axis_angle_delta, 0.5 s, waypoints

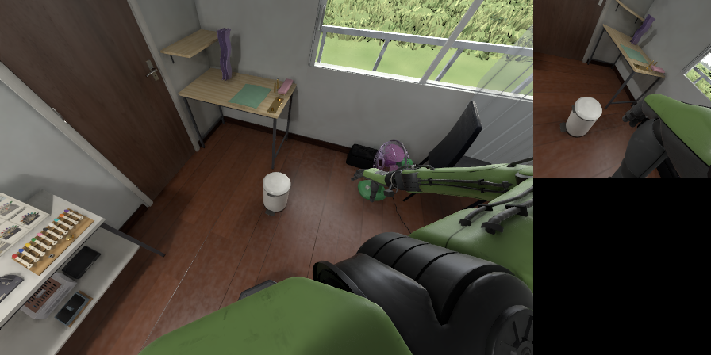R 349 -562 1021, 0 0 -100, 100 0 0, 96, tips 15 -12 123, 21 106 124, 4 106 125, -13 107 122. Base. Head -21 54. Camera 116 -27 1670, 55 -21 -81, -36 -93 0

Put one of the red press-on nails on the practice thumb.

position: 0.0 -0.1 -0.1; rotation: -0.20 0.98 -0.05 0.1
base: -0.9 0.1 -6.5
